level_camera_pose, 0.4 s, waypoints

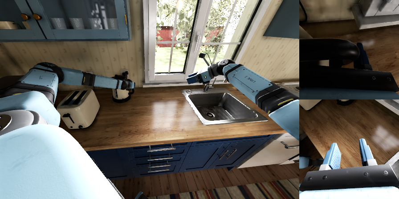R 247 259 559, -73 55 41, 49 0 87, 44. L -159 443 828, 26 46 85, 96 -3 -28, 25. Camera 590, 0 59 80, 100 0 0
R562565390427555541549500587044 L460611457526546585596497472025

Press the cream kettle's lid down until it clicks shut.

R562564389427554541549500587044 L460611457526546585596496473050
